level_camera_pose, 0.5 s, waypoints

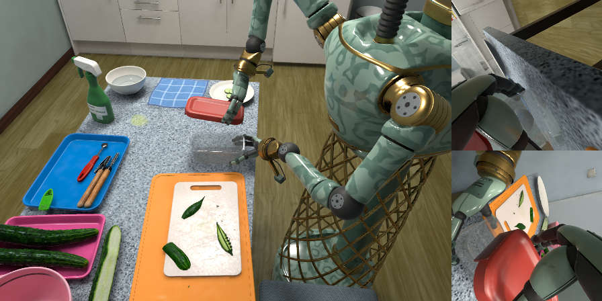R 6 580 818, -45 89 -1, -9 -6 -99, 81, tips 12 -19 99, 18 89 104, 3 87 106. L 23 692 767, -90 42 9, -15 -10 -98, 81, tips 13 16 100, 18 -93 102, 3 -92 104. Camera 1466, 0 67 75, 100 0 0
R502645455455589499491494401081t500500500i500500500m500500500 L506673442410542509485490402081t500500500i500500500m500500500

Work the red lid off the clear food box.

R498644472454589499491494401079t500503501i500492502m500494501 L515671441410542509486490402081t500499501i500499500m500498498
